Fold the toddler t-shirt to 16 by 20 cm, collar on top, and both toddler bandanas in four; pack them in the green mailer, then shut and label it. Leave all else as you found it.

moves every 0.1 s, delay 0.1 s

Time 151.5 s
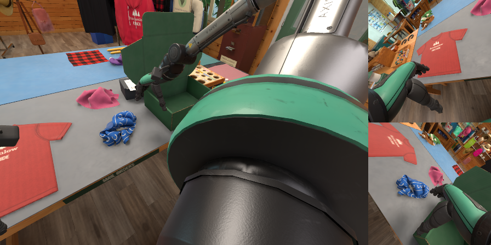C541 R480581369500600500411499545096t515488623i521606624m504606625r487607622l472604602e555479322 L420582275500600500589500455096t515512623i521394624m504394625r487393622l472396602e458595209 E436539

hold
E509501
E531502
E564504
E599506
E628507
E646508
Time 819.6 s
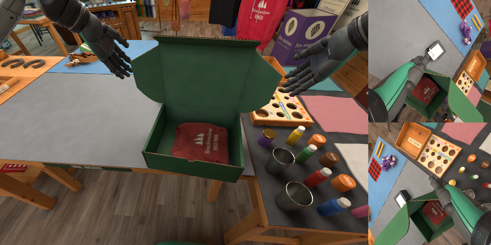C546 R558541342418541540555576535030t557603574i527643597m505653602r483645598l460623585e627528246 L474541358591541506538424448029t555396574i527357597m504347602r482355597l460377585e396546283 E506540

R487501501e497495507 L512501496
R486500499e497497507 L512500494
R486500497t498501500 L512500492
R487500495t501500500 L512500491
R487499495500500501500t501500500 L511500491500500499500r500499500
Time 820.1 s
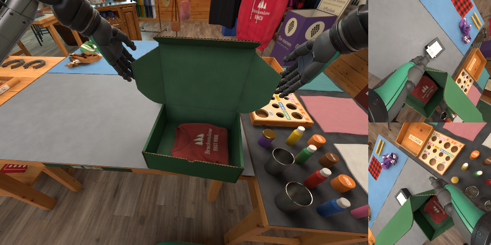C546 R552542342418541540555576535029t555604574i527643597m505653602r483645598l460623585e626528250 L480542356591541507538424448029t555396574i527357597m504347602r482355597l460377585e398547284 E506540

R487499495500499502500 L510500491500501498500
R488499496500499503500r500500499 L510499491499502497500r500501502
R488499496500498503500t501500500 L509498492499502497500r500501501
R489498497501498503500r500499501 L509498493499502497500
R490498497501498504500t499500500 L508498494499502496500
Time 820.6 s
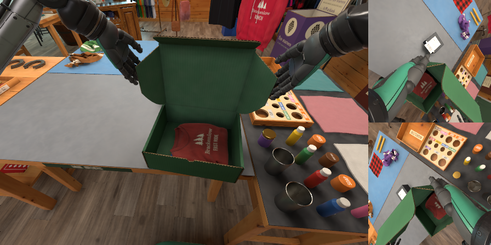C546 R545542340416538538551578536030t557603574i527643597m505653602r482646595l460623585e626528251 L485542351593537504534422448029t555396574i527357597m504347602r482354596l460377585e398548284 E506540

R492498497501497505500 L507498494499503495500r501502502
R493498496501496506500r500498503 L506498494499503494500r501503504
R493498497501496507500 L505498495499504493500r501504504
R494498497501496508500r500497503 L505497495499504493500r501504504
R494498498502496507500r500497503 L505498497499504493500
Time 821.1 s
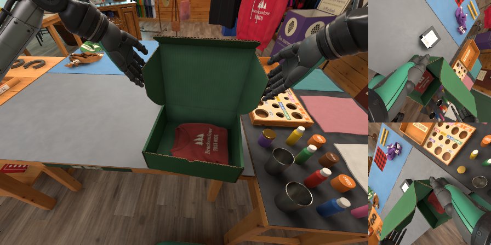C546 R541540338410528534541582540030t556604574i527643597m505653602r482646597l460623585e626529249 L488540348596528498523418447029t555396574i527357597m504347602r482355596l460377585e398551283 E506540

R495498499502496507500 L505498497499504493500r500503504
R495498499501497506500 L504498497499504493500m500501501r500504504
R496498500501497506500 L504499497499503494500r500503504
R496499500501497506500 L504499498499503495500
R497499500501497505500 L504499499499503495500m500501501
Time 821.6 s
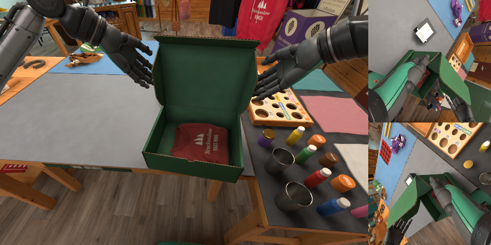C546 R539539338406519529530585544030t556604574i527643597m504655600r482644598l460623585e627531248 L490539347598519493512416448030t555396574i527356596m505346600r482357600l460377585e398553282 E506540

R498499500501498504500m500498502 L503499499499503496500r500500501
Rr500501500 Lm500501502r500498498
Rm500497503r500501499 Li499501502r500498497
Rm500497504 Lm499502503r500498497
Ri500499501m500496504 Li499502503m499503504
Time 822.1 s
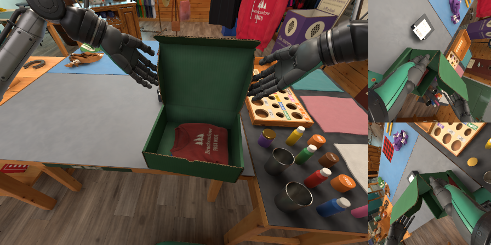C546 R539539338405516528527585545031t556604574i527644596m504655600r482644598l460623585e627531247 L490539347598516491509415448032t555396574i527355595m505345600r482356599l460377585e398554282 E506540

Rm500496505 Li500501501m499504505
Ri500499502
Rm500496505 Lm499503503
Li500502502
Lm499503503
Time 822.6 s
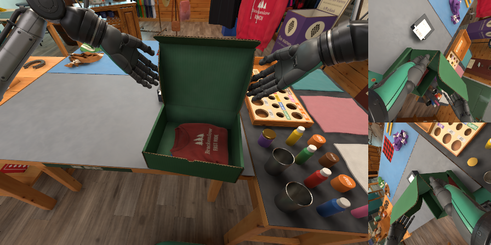C546 R539539338405516528527585545030t556604574i526644597m504654601r482645598l460623585e627531247 L490539347598516491509415448031t555396574i527356596m504346601r482355597l460377585e398554282 E506540

Ri501498502 Li499502503m500503504
R497502497m501496504 L502502496i499502503m500503504
R495504492i501499501 L502505491
R494506488i500500499 L502507487i500502502m499502502
R493507487 L501508486m499502502e490500490
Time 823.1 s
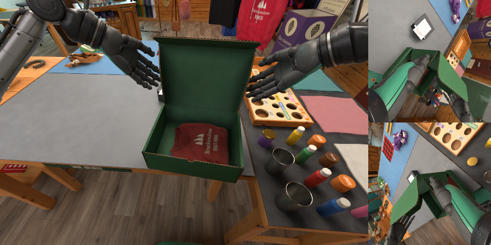C546 R538540336405516528527585545029t556604574i527643598m505653602r482645598l460623585e627532246 L490540345598516491509415448030t555396574i527356597m505347603r482355597l460377585e397554280 E506540

R494508488 L501508487
R495508488i500499501m498497504 L501509488i499502501
R496507489i500500501 L500508488
R497508489m498497503 L500508488i499502502
R497508489i499500501m498498502 L499508489i499503503m500501500
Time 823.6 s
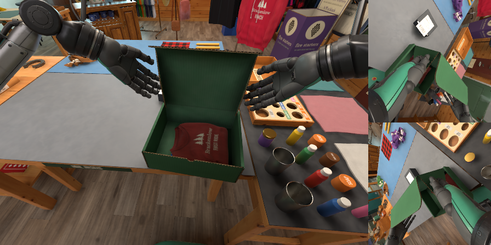C546 R536543330405516528527585545029t556604574i527643597m505652603r482645598l460623585e629532242 L490543339598516491509415448029t555396574i527357596m504348604r482355597l460377585e392554274 E506540

R498508489i499500500 L499507490m500501500
R498508491499499501500 L499508491i500503503m500500499
R498508492498499501500i500501499m499499501 L499508492498500500500m500499499
R498507493497500501500i500500499 L499508493497500500500i500502503
R498507494497500501500 L499508493496500500500m500499499
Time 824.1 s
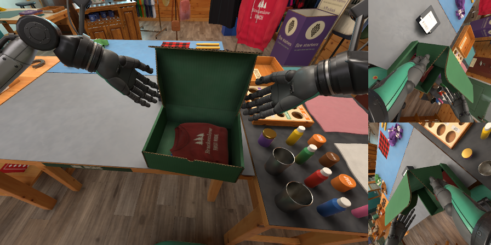C546 R535547325405516527527586543029t556604574i527644597m504652603r482645598l460623585e629532238 L489547334598516491509414450028t555396574i527359599m504348603r482355597l460377585e389554270 E506540

R499506495m499500500 L500506495497501500500i499501502m500499499
Li500499500
R500501499499500500500 Li500499499
Rm501500500 L500500500
Ri500500501m501501499 Li500500499
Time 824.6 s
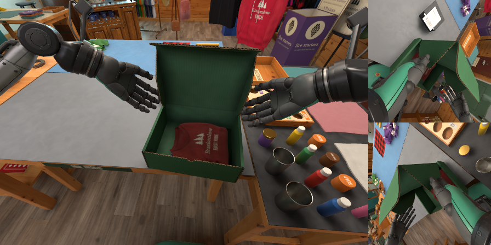C546 R535549324405516527527587541030t556604574i527644596m503652603r482645598l460623585e630532238 L489549333598516490509413452029t555396574i527358599m504347602r482355597l460377585e389554270 E506540

hold
R500499501i500499502 L501499500i500498497
R501496503 L501496503i500498496
R502493506499500500500i500498502e499496505 L501493506499500501500i500498496
R502490509 L501490509i500498496
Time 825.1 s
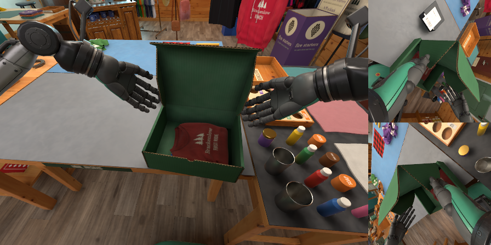C546 R535548325405516527527587541030t556604574i527644596m504653602r482645598l460623585e629532239 L489548333598516490509413452029t555396574i527358599m504347602r482355597l460377585e390554271 E506540

R503489511498500500500 L501489511498499501500i500498496
R504488512498500500500 L502488512i500498495
R504487513498500500500 L502487514498499501500
R504487515498500499500i500498502m501500500 L502487515498500501500i500501498m500501501
R503489516497501499500 L502488516497499502500i500500497m501501502
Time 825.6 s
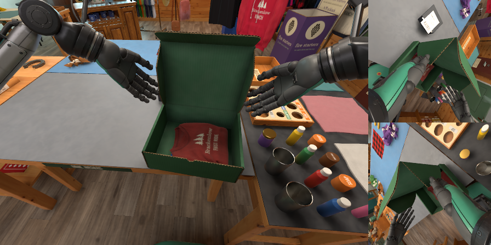C546 R537543330405518527527589538030t556604574i527644596m504653602r482645598l460623585e628531245 L490543340598518490512411455030t555396574i527356594m503346601r482355597l460377585e395553279 E506540

R503491517496502499500 L502491517496498502500i500500501
R502493518495503499500 L502493518495497503500
R502494519493503499500i500499502 L503493519494497503500i500501503
R501494520491504499500 L504493519493496504500m501500500
R502494520491505499500 L504494520492495504500i501502503
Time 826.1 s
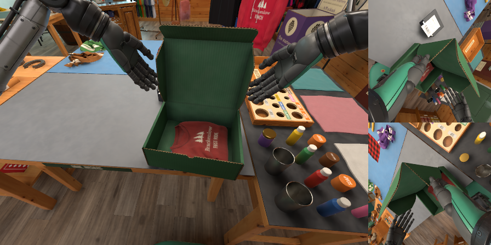C546 R539539340407523529531592526030t556604574i527644597m504653602r482645598l460623585e624529255 L491539350597523493519408465030t555396574i526355594m504347603r482355597l460377585e403549288 E506540

R501495520491505499500i500499500 L505495520492495505500
R502495520491505499500 L505495519492495505500i501502503m500500499
R501496520491505499500 L506495519493495504500
R502496520492505498500i500499502 L506496519493495504500
R501497519492504498500i501499502e485490519 L506496518493496504500i500502502
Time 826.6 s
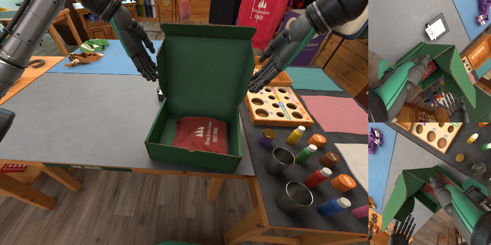C546 R540537350410529532534594509030t556604574i526643596m504653602r482645598l460623585e617527266 L493537359596529497528406478030t555396574i527356596m505347602r482355597l460377585e413543296 E506540

R501497518493504499500 L507497517493496504500i500502502
R501497518493504499500 L507497516494496503500i500502502
R501498517494504499500 L506499515494496503500i500502503
R501498515494503499500 L505498515495496503500
R501499512495503500500 L505499513496497503500
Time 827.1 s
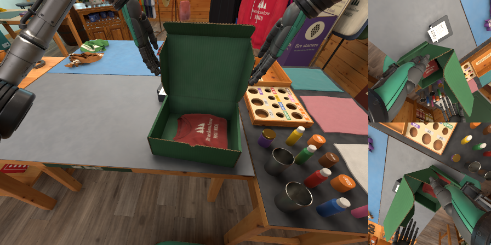C546 R540536359413536534536593495030t556604574i527644597m504653602r482645598l460623585e610523274 L496536367594535499535407492030t555396574i527357597m505347602r482355597l460377585e423536302 E506540

R501499510496502500500 L504499510497498502500i501501502
R500499506 L503499505498499501500
Ri499498502
Li500504504
R500500499500501500500 Li500505505
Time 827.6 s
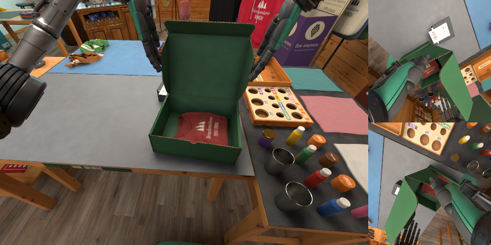C546 R541536362414538534536593490030t556604574i527643597m504653602r482645598l460623585e607523276 L497536371592538500538408496029t555396574i527357598m505347602r482355597l460377585e427534303 E506540

R500500500 Li500504503
Li500500499
Li500498498
hold
Ri500499501 Li500499499
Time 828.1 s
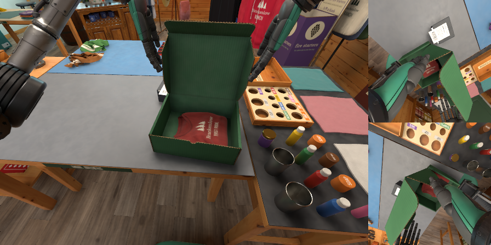C546 R541536362414538534536593489030t556604574i526643597m504653602r482645598l460623585e607522276 L497536371593538500538407496029t555396574i527357597m505347602r482355597l460377585e427534303 E506540

hold
Li500500499
hold
hold
Li499500500
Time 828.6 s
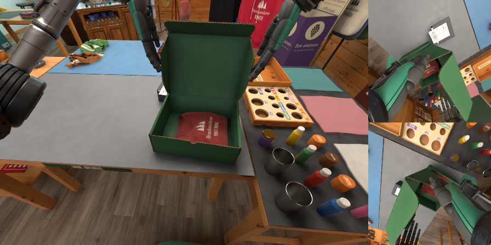C546 R541536362414538534536593489030t556604574i526643597m504653602r482645598l460623585e607522276 L497536371593538500538408496030t555396574i527356595m505347602r482355597l460377585e427534303 E506540

L500500500i499499500
R500500500i501499501 L500501500
Re500496498 Li500501502e498498498
Re500493497 Le498495497
R500500500e500491497 Li500501501e498493496
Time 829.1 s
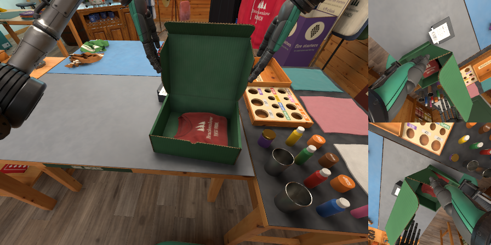C546 R541538363414538534536593489030t556604574i527643597m504653602r482645598l460623585e607523277 L497538372593538500538407496031t555396574i527355595m504347602r482355597l460377585e426535303 E506540

Re500492497 Li500501501e499493495
Ri500499502e500490496 Le499492495
Re500488496 Li500503503e499489494
Ri499499502e500488496 L500503500e499489494
Re499487496 Li499504504e499488493
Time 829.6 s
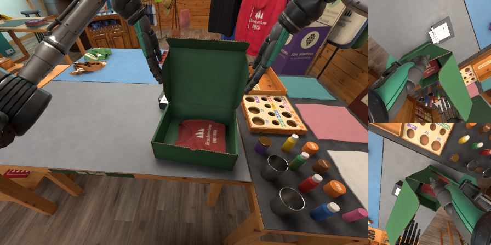C544 R541547366414538534536593489030t556604574i527644597m504653602r482645598l460623585e607526278 L498547374593538500538407496030t555396574i527356596m504347602r482355597l460377585e426538304 E506540

R499501500i499497503e499486496 Le500488493
Ri499496504e499485496 Li499503503e500486493
Re499485496 L501500500e500485493
Ri500500499e499484496 Le500485494
Re499485496 Li500501502e500486494
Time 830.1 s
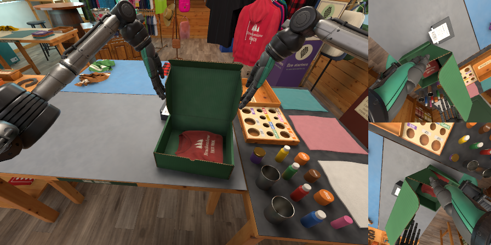C542 R542561370414538534536593489029t556604574i527642598m504654602r482645598l460623585e607532280 L498561379593538500538407496029t555396574i526358598m504347602r482355597l460377585e426545305 E506540

R500500499i500501498e499485497 L500500499e500486494
Ri500499500e499485497 Le500485494
Ri500499501e499485497 L500500500i501501502e500486495
Re499487498 Li501501501e501487496
Ri500500501e499489498 L500500500e501490497
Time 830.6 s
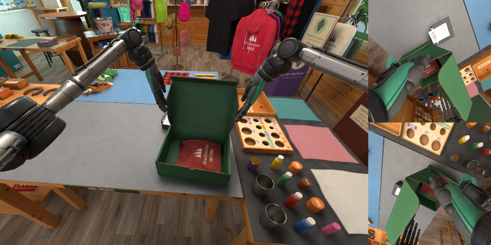C541 R542572372414538534536593489030t556604574i527643597m504654602r482645598l460623585e607536280 L498572381593538500538407496029t555396574i527357598m504347602r482355597l460377585e427549305 E506540

R499499500e499491499 Li500502502e501491497
Ri499499502e499493499 Li500500499e500493498
R500498500i499500501e499494499 Le500494498
Re500496499 Li500498497
Ri499500500 L501498500
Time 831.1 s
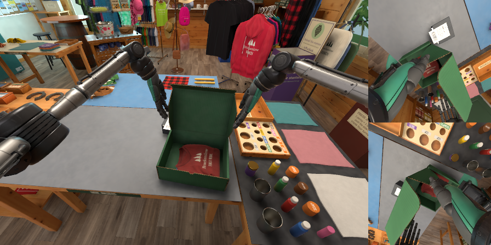C540 R542577373414538534536592489030t556604574i527644596m504654602r482645598l460623585e606538281 L498577382593538500538407496028t555396574i526360601m504347602r482355597l460377585e427551304 E506540

Ri500497503 Li501497496
Ri500496504m501499501 Li501497495
Ri500500499 Li501497495
Li501497494
Ri501503495m500501499 Li501497493
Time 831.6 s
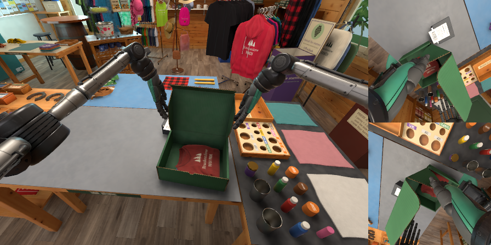C540 R542577373414538534536592489028t556604574i526641600m505653603r482645598l460623585e606538281 L498577382593538500538408496030t555396574i527356597m504347601r482355597l460377585e427551304 E506540

Ri501503495 Li500497494m500501502
Ri501503495 Li500498495m500501502
Ri501502495 Lm500501501
Ri501502495 Lm500499499
R499499501499498500500m500499501 L501499500499501500500i499501501m500499499
